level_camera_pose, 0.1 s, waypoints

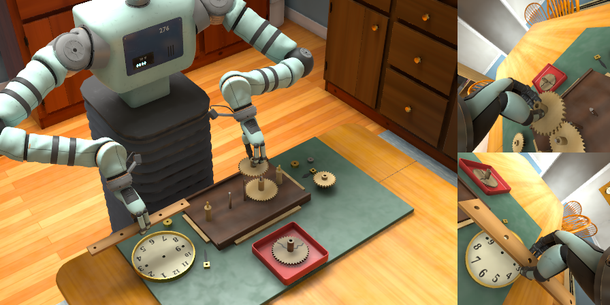R -265 1127 1089, 0 100 0, 58 0 -82, 27, tips 13 19 104, 18 59 105, 4 59 105. L 34 1066 1269, 0 100 -1, -58 1 82, 9, tips 13 -29 104, 21 -52 105, 5 -50 104. Base. Camera 1264, -2 63 77, 100 3 0
R434782522500600500558500418027t500500500i500500500m500500500 L509767567500600499442501582009t500500500i500500500m500500500 B500500500

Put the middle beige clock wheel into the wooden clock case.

R434782522500600499558500418013t501519495i499488497m500495498 L502772570500600499442500582000t502488496i499507498m500504498 B501499500
